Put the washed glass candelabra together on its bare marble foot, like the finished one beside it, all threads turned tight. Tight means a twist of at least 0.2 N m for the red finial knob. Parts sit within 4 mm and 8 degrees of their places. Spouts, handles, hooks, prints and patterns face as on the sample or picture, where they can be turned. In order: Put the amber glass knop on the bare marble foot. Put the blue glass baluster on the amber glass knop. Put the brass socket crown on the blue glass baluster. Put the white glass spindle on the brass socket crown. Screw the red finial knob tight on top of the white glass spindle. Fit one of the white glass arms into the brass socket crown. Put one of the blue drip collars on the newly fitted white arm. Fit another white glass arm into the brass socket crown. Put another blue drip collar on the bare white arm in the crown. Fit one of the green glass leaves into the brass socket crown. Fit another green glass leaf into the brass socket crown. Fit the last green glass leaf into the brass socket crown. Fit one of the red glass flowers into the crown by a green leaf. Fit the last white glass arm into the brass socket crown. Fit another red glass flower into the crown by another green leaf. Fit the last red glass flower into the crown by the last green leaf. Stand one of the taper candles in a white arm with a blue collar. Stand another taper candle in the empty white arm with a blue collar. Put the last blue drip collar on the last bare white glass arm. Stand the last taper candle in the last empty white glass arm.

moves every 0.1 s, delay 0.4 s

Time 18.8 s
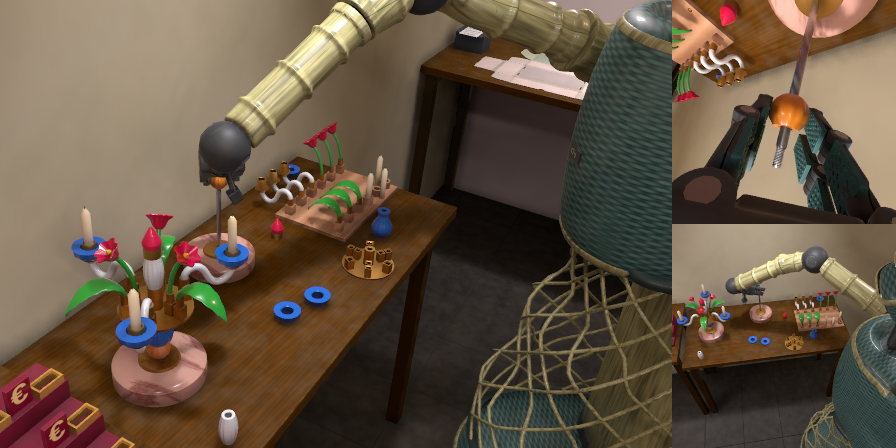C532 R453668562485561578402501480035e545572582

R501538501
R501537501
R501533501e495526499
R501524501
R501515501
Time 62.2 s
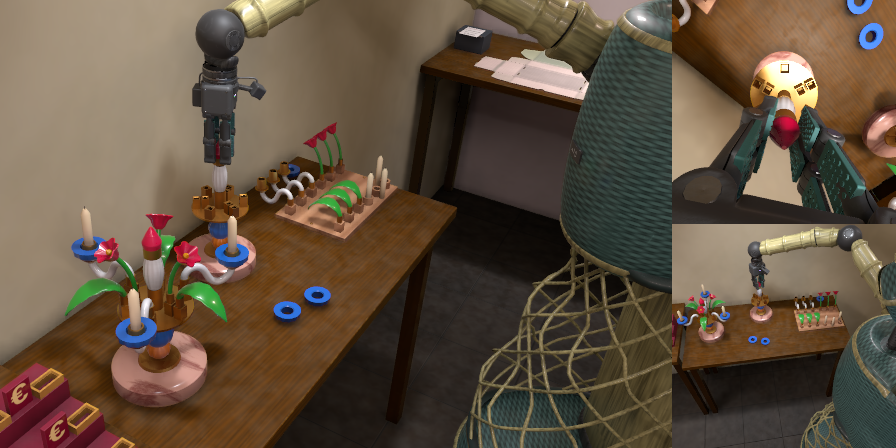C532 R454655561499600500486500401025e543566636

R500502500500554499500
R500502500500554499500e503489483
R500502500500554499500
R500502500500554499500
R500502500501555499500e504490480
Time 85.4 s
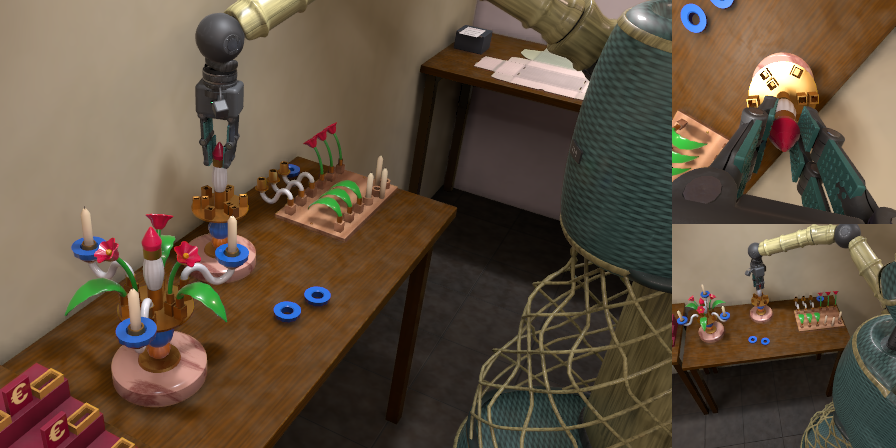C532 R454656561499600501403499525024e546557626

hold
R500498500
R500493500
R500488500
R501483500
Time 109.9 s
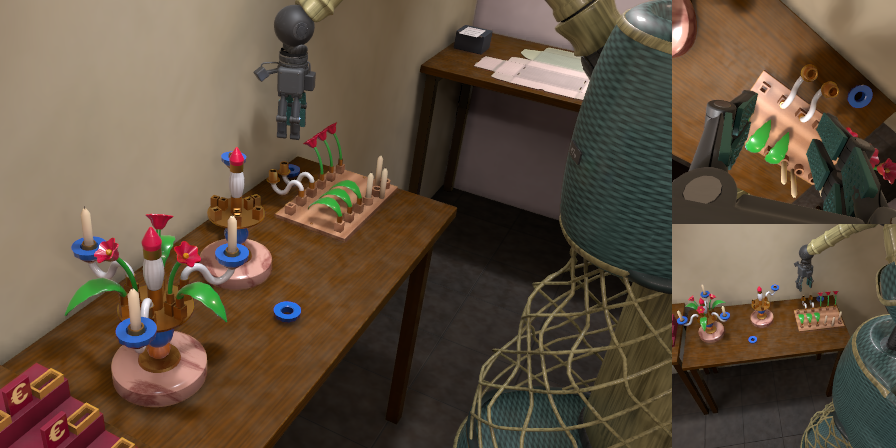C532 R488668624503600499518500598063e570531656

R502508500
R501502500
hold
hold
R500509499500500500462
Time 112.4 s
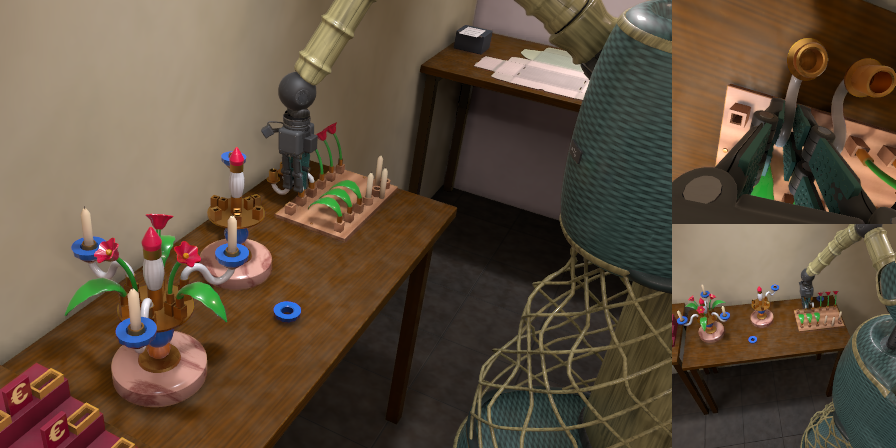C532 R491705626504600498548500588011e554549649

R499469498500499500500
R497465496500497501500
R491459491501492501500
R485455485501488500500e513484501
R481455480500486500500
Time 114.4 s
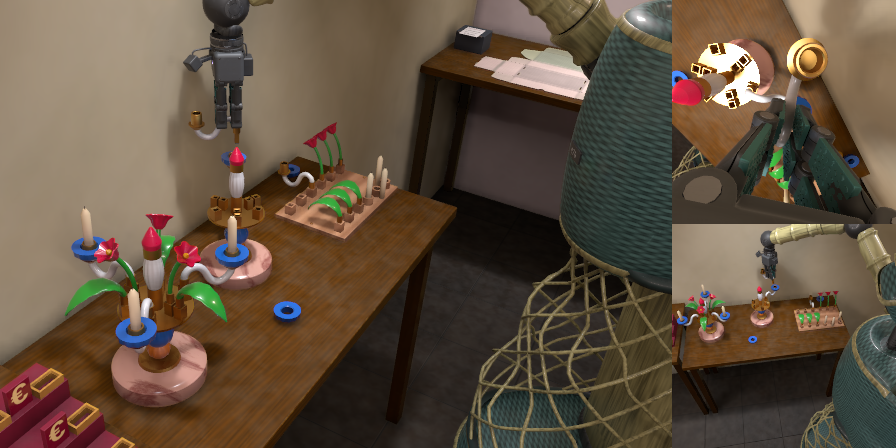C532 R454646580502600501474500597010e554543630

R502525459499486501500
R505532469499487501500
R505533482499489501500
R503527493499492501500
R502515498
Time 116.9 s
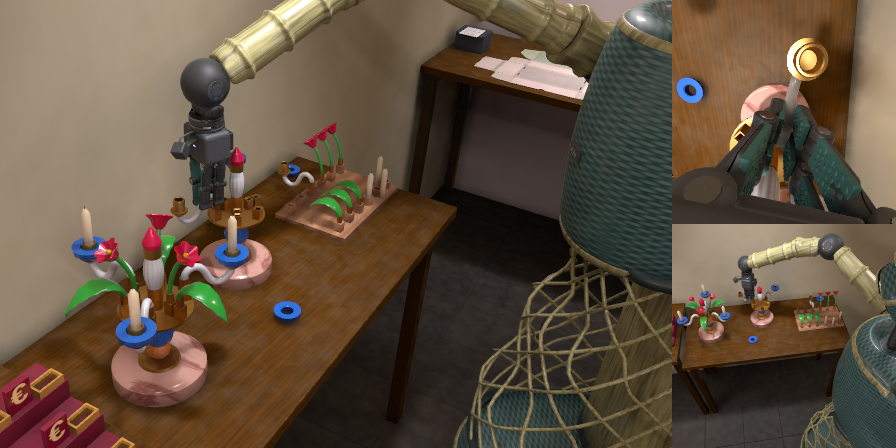C532 R450672546501600501436500577010e541568608

hold
R500489499500500500540
R500479499500500500540
R501472499500500500540
R503471497500500500538
R508472489
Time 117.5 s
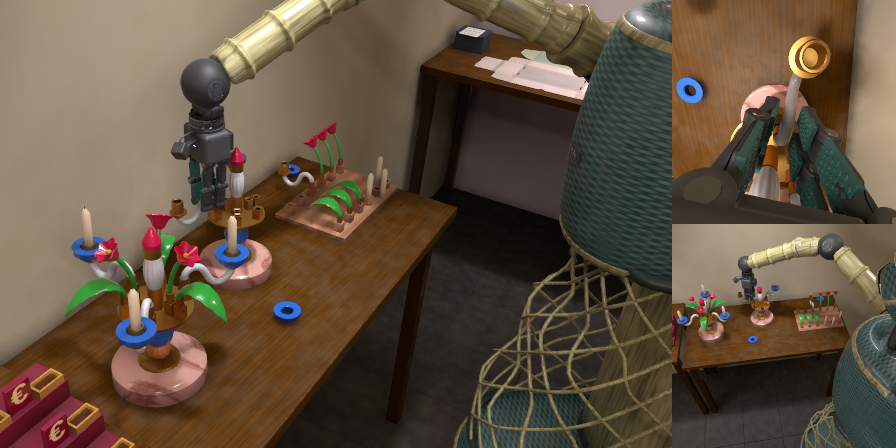C532 R450672546501600500436500577022e541568608

R516477480
R524487473
R529499471e507486492
R532515473
R533527476500499500500
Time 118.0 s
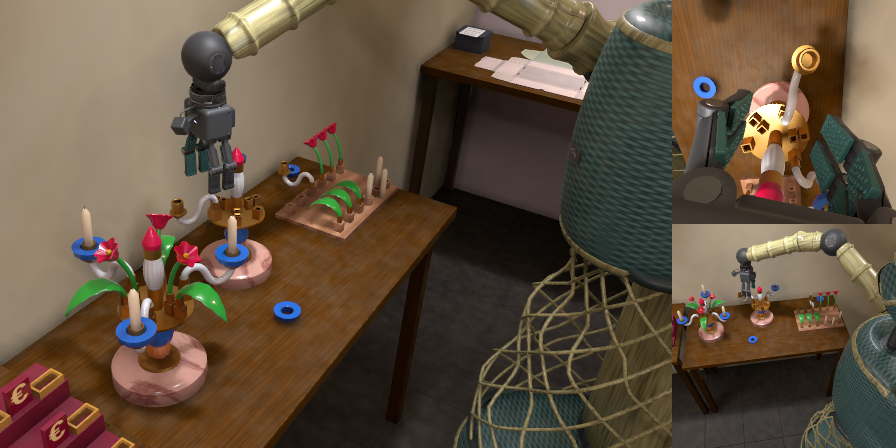C532 R451658544500600500436500577071e545560607

R532535480
R530538483
R529541485e497508492
R528542487499499500500e496510492
R526543488
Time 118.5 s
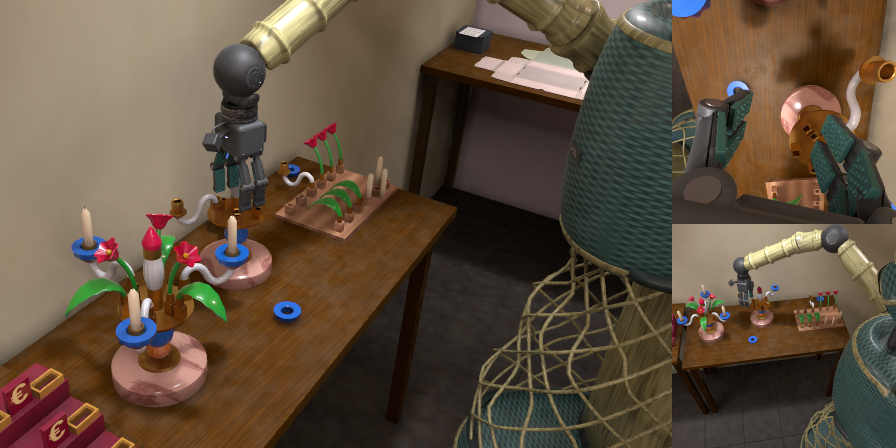C532 R468662531500600501435499576071e549553602

R525544488
R521546488
R517546489500499500500
R511539493e492522489
R506528497e493518495
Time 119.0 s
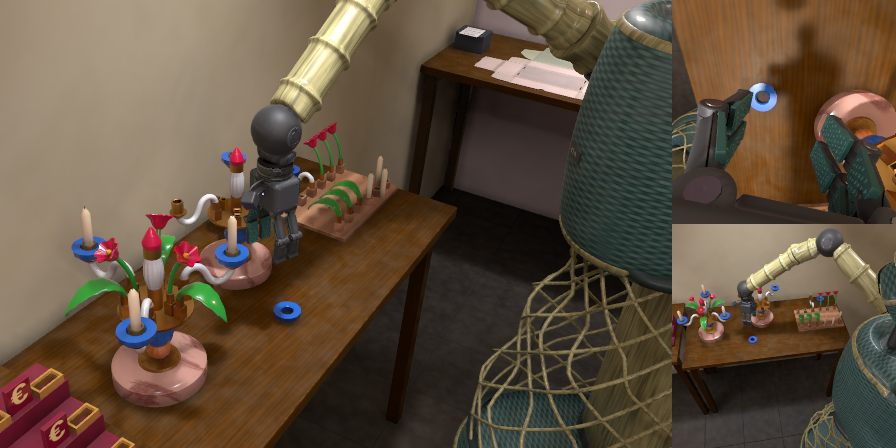C532 R484684523500600500435500576071e548556595

R502514499e497509498
R501504500e499503499
hold
hold
R498509501
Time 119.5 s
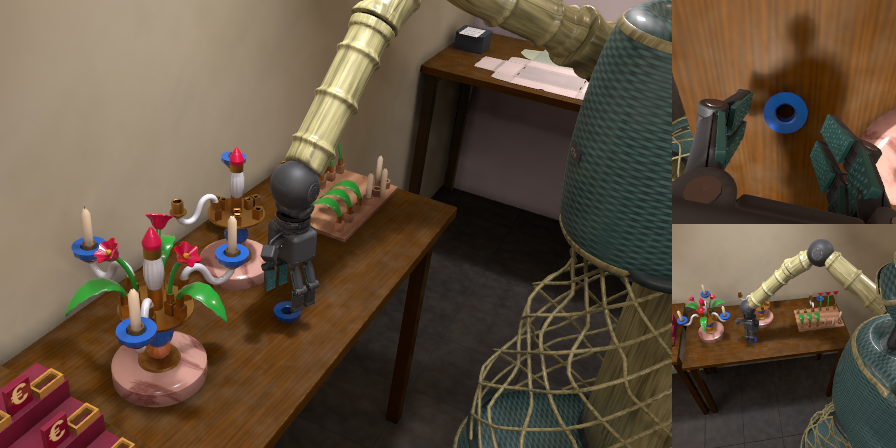C532 R492707519500600500434500575071e545567588

R497518502
R498521501
R499518501
R501511500
hold
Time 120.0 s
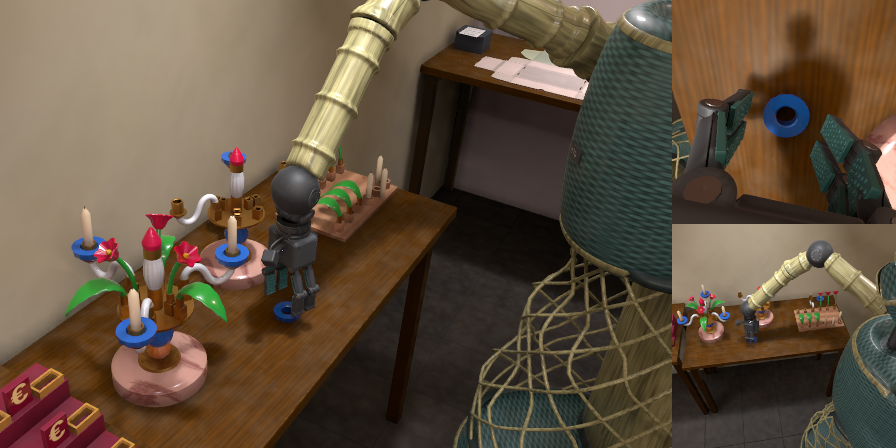C532 R492709519500600500434500575071e544568587

hold
hold
R500500500500500500460
R500500500500500500460
R501500500500500500460
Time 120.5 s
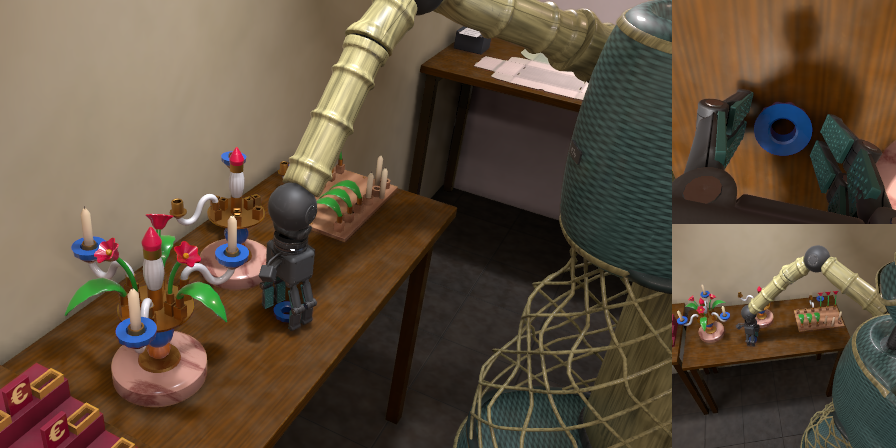C532 R491717519500600500434500575071e543574586

R501500500500500500460
R500500500500500500490
R500500500500500500490
R500498500500500500490
R500490500
R498480500
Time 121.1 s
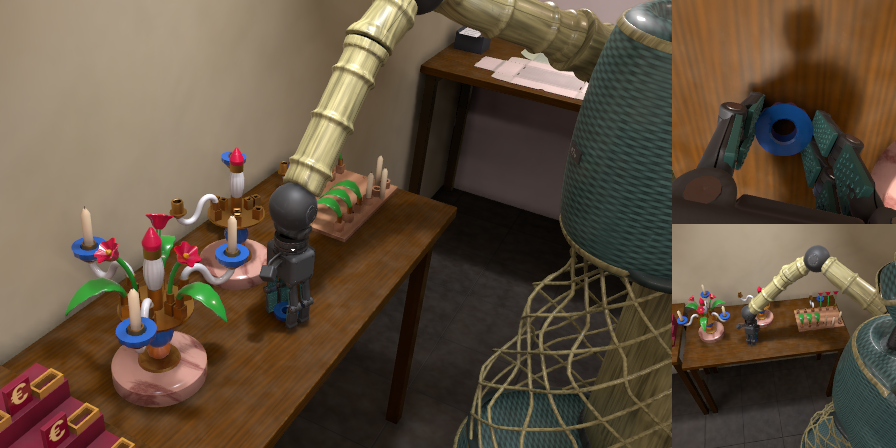C532 R491717519500600500434500575050e543574586

R493467501
R488459502500500499500
R483454503e504482515
R481453503500501499500e504484514
R479452504e505484511
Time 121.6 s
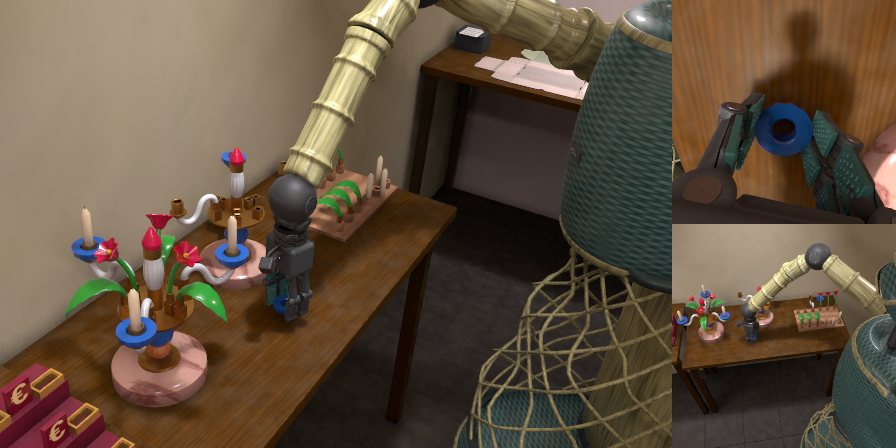C532 R490711519500600500434500575050e544571586

R479453504501500499500e504488509
R477453504
R475455504
R473457504500501500500
R471457505
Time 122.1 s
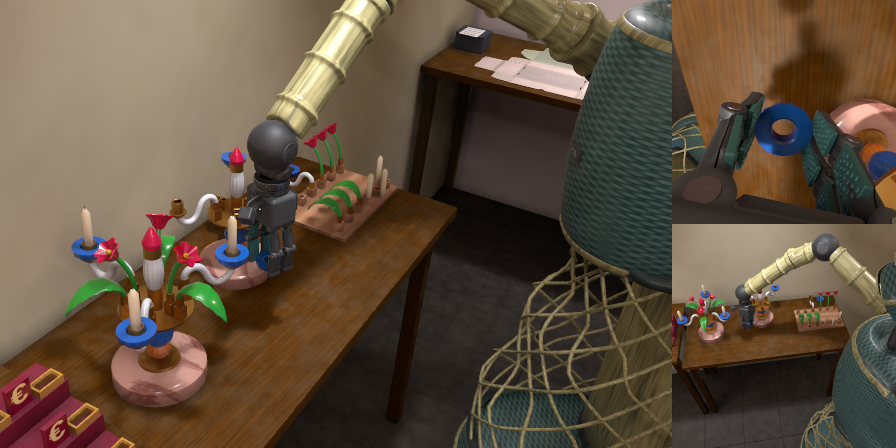C532 R481685521501600500434500575050e546561593

R469459506501501499500
R467462507e495511496
R463466507
R460472508
R458482510
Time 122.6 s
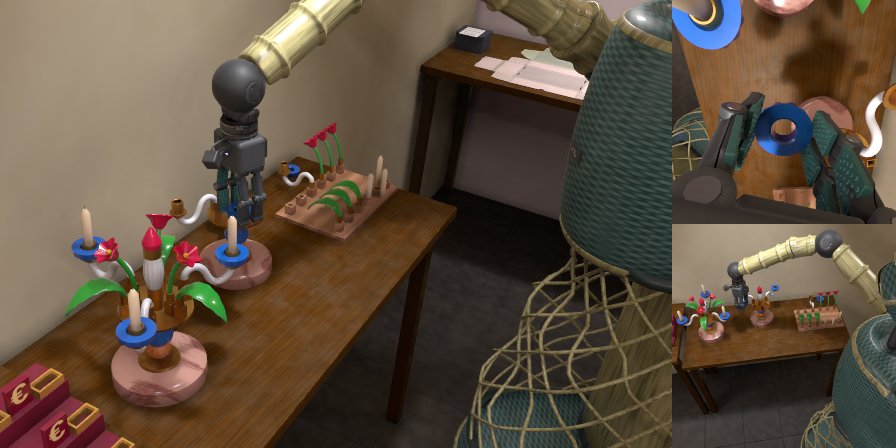C532 R466660523502600501435500576050e548557595

R458493510
R462506510501501500500
R469517510
R480524509
R490525508
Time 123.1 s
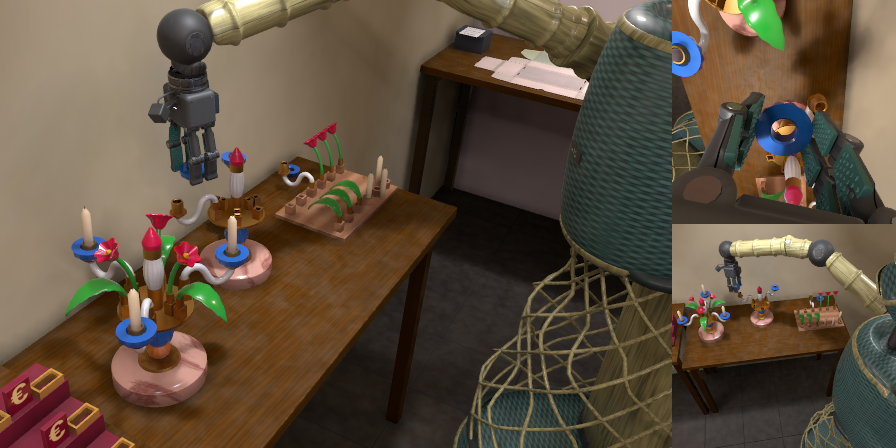C532 R444645527503600501435501576050e544568590

R497517505
R500507503
hold
hold
R505507504
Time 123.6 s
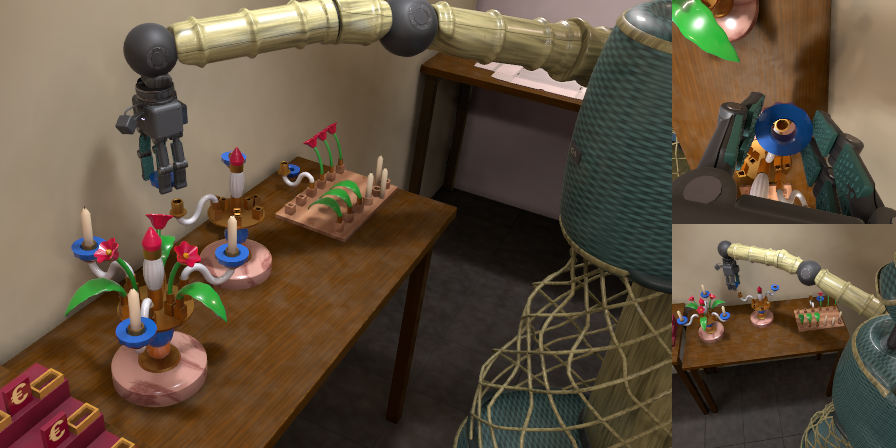C532 R432654531504600502436501577050e540592580

R510514509499500499500
R511518510
R509519507499500499500
R505516503
R501511500
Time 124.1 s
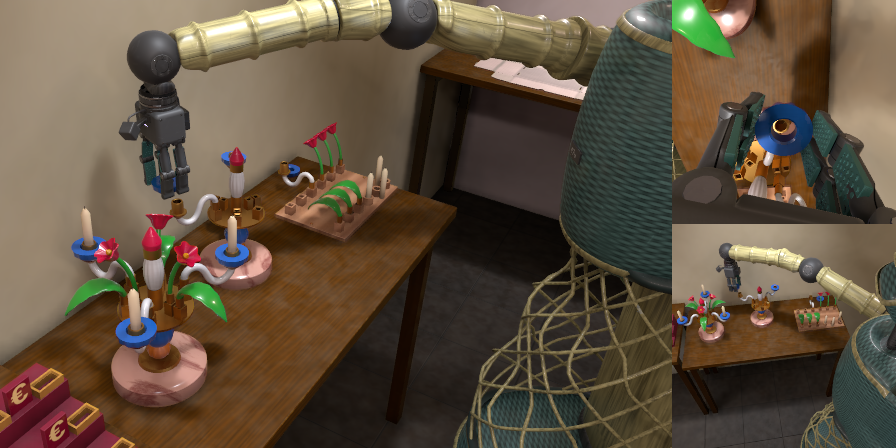C532 R434657533503600503436500577050e540590583

R501510500e497508504
R501511500e497508503
R501511500
R501508500
R501504500
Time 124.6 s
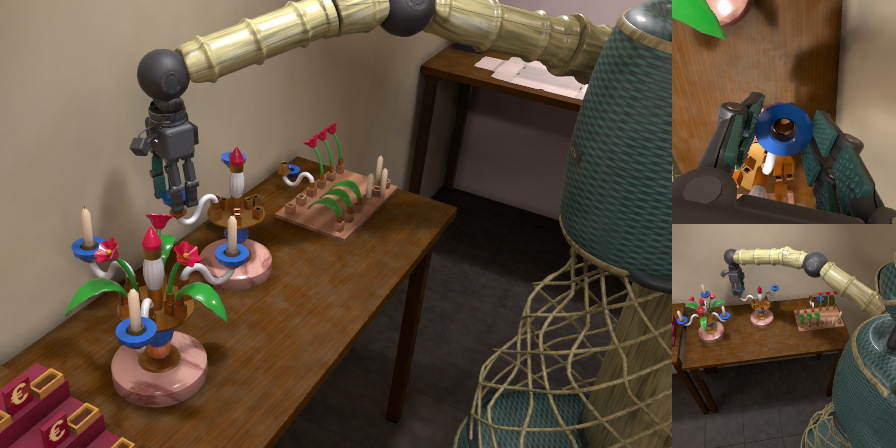C532 R436666536505600502436502577050e539586589

hold
R500500500
hold
R500500499500500500513
R500500500
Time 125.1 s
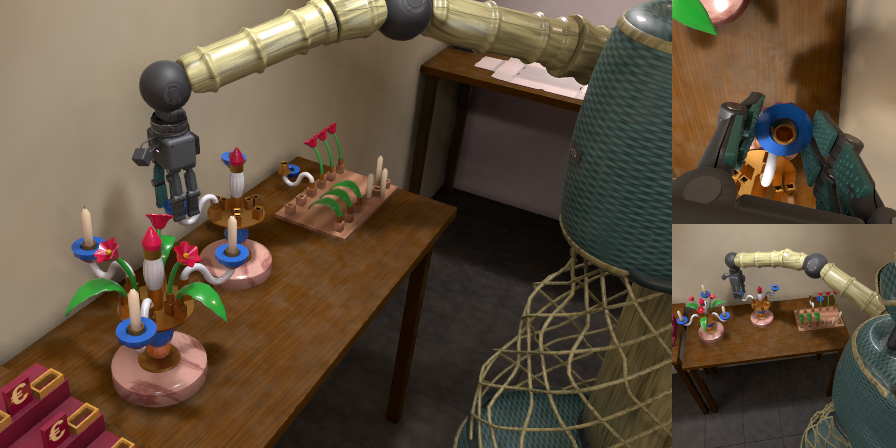C532 R437670536504600501436502577050e538588591

hold
hold
hold
hold
R500489500
R500477500500501500500
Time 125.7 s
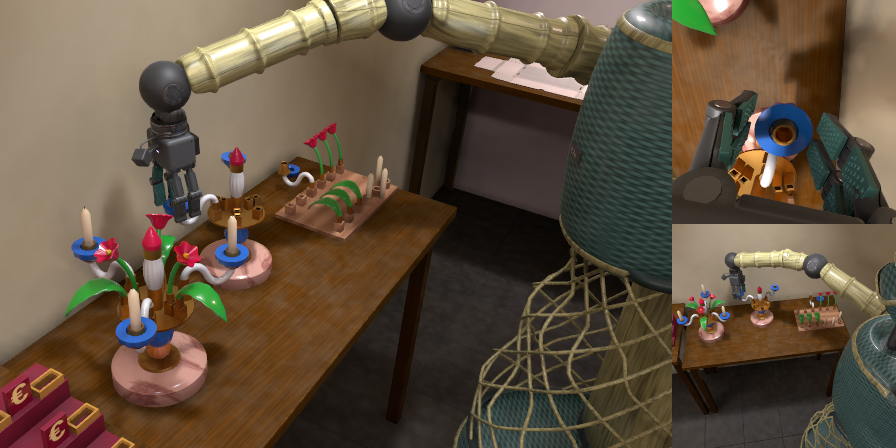C532 R437670536505600501436502577063e538588591

R504465504500505500500
R510461509500509500500
R520460518500512500500
R529464524500514499500
R536469529500515499500e522442541
R541477531500515500500e524445542
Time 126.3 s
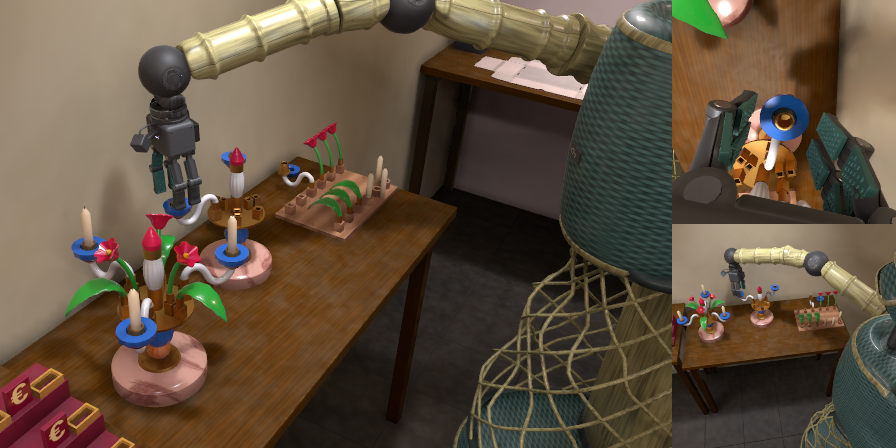C532 R437662536505600501439502579063e539583591

R543484532500515499500e527450540
R545490533500515499500e528456535
R545496533500515499500e528461531
R545502533500515499500e527466528
R544507532501515499500e526471525
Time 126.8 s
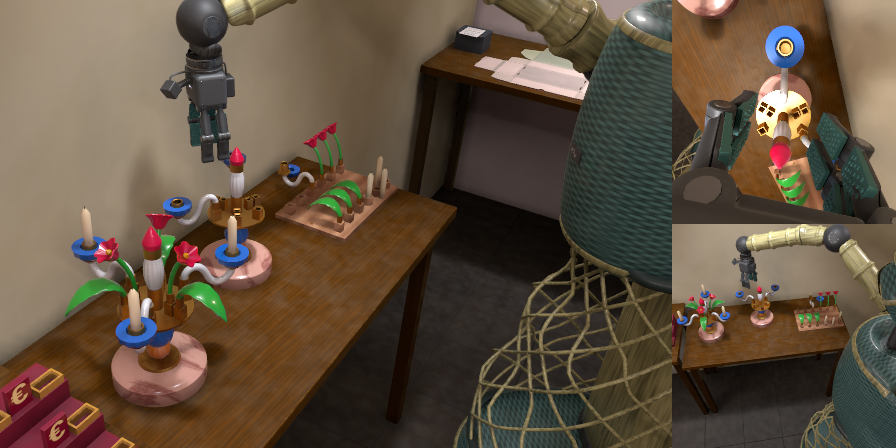C532 R453644550504600500461501592063e548552611

R543512533501516499500
R541518533500516499500
R539522532500515499500
R537527531501515499500
R535530529501515499500
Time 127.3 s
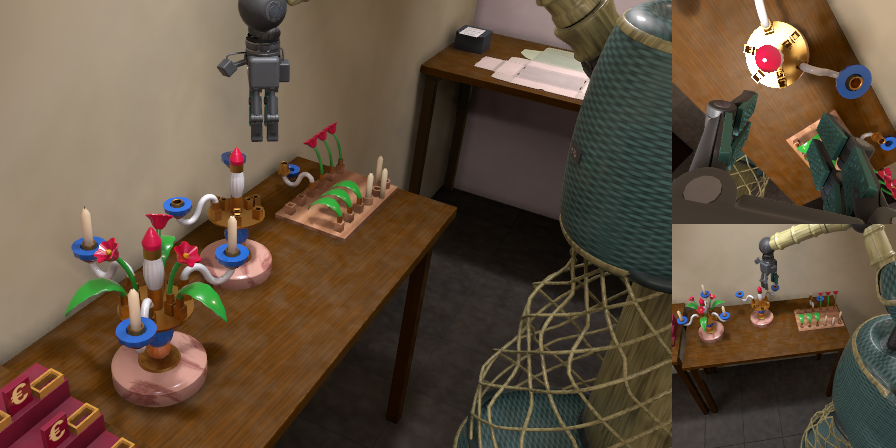C532 R477643569503600499489501599063e564531628

R532535528500515499500e505497508
R528538527500515499500e500501505
R524543526501515499500e494505499
R520544522501514499500
R514539514501512500500
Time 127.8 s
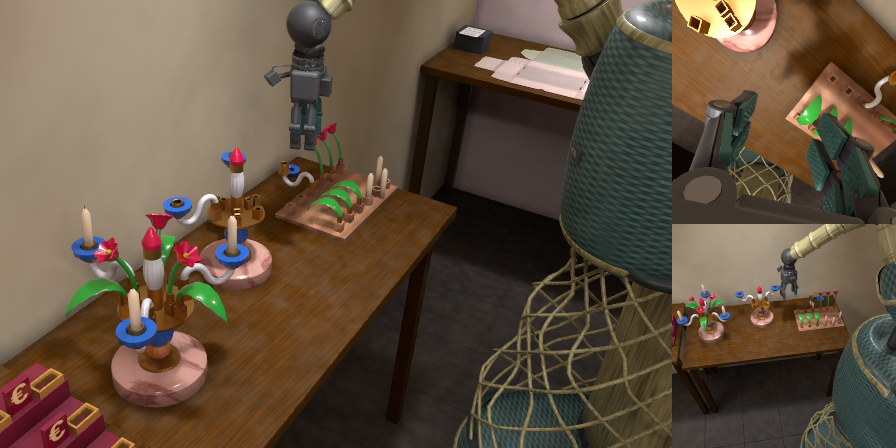C532 R497656587503600498519501598063e573521636

R508530508501509500500
R503515504500505500500
R501504501
hold
hold
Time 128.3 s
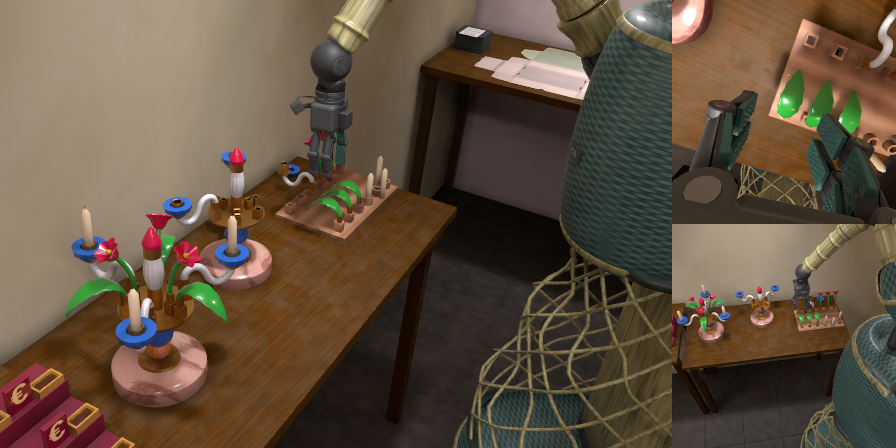C532 R509679600504600497544501590063e570525635

R500508499501499500478
R501517499
R501521500
R500521500
R501521500e488514497
